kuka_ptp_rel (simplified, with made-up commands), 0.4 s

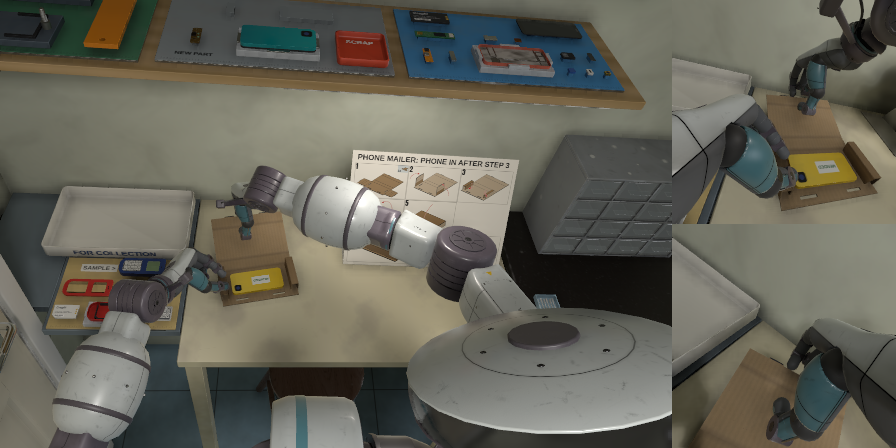R joints 96 -8 -89 57 50 -61 61, 808 342 44, -9 8 -99, 97 25 -6, 29, tips 24 24 133, 24 93 135, 9 54 93. L joints 13 47 8 112 67 -49 38, 632 376 46, 19 -68 -71, -96 -28 1, 5, tips 25 -39 153, 25 -76 154, 9 -54 85. Torso joints 491. Base. Camera -101 236 1122, 65 -10 -75, -2 -99 11

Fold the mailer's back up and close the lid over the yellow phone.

R: PTP_REL {A1 1.11, A2 4.72, A3 -0.69, A4 12.79, A5 -8.38, A6 -2.43, A7 9.60}
R: GRIP(27.0)
L: PTP_REL {A1 0.04, A2 0.00, A3 -0.04, A4 -0.08, A5 0.04, A6 0.01, A7 -0.05}
L: GRIP(6.8)
L: SET_thumb({thumb_x -0.5, thumb_y 1.8, thumb_z 0.3})
L: SET_index({index_x -0.5, index_y -2.9, index_z 0.2})
L: SET_middle({middle_x 0.0, middle_y 0.0, middle_z 3.4})
